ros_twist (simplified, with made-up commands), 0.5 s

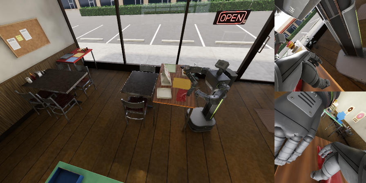R 371 -2 72, 0 0 -100, 80 60 0, 50, tips 12 8 105, 18 70 105, 3 71 105, -11 71 102, -23 73 92. L 287 70 73, 0 0 -100, 57 82 0, 50, tips 12 -8 105, 18 -70 105, 3 -70 105, -10 -71 102, -23 -73 92. Base. Camera 1217 1296 1401, 0 -75 -67, -100 6 -6

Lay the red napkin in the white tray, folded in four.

right_twist: {linear: {x: 0.000, y: -0.003, z: 0.000}, angular: {x: 0.00, y: 0.00, z: 0.00}}
right_gripper: {position: 0.050}
right_thumb: {thumb_x: 0.000, thumb_y: 0.000, thumb_z: 0.000}
right_index: {index_x: 0.000, index_y: 0.000, index_z: 0.000}
right_middle: {middle_x: 0.000, middle_y: 0.000, middle_z: 0.000}
right_ring: {ring_x: 0.000, ring_y: 0.000, ring_z: 0.000}
right_little: {little_x: 0.000, little_y: 0.000, little_z: 0.000}
left_twist: {linear: {x: 0.000, y: -0.003, z: 0.000}, angular: {x: 0.00, y: 0.00, z: 0.00}}
left_gripper: {position: 0.050}
left_thumb: {thumb_x: 0.000, thumb_y: 0.000, thumb_z: 0.000}
left_index: {index_x: 0.000, index_y: 0.000, index_z: 0.000}
left_middle: {middle_x: 0.000, middle_y: 0.000, middle_z: 0.000}
left_ring: {ring_x: 0.000, ring_y: 0.000, ring_z: 0.000}
left_little: {little_x: 0.000, little_y: 0.000, little_z: 0.000}
cmd_vel: {linear: {x: 0.169, y: -0.233}, angular: {z: 0.241}}
